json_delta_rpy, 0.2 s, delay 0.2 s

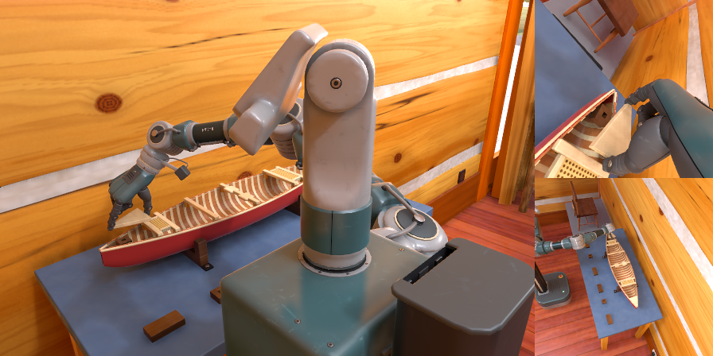R 712 -26 162, 31 0 -95, -1 100 -1, 55, tips 13 1 125, 15 97 126, 6 45 63, -10 43 56, -22 42 51. Base. Camera -201 312 650, 70 -60 -40, -66 -75 -3

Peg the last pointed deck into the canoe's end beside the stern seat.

{"arm": {"position": {"x": -1.2, "y": -0.6, "z": 0.9}, "grip": 0.42, "thumb": {"thumb_x": 1.5, "thumb_y": 0.1, "thumb_z": 0.7}}}
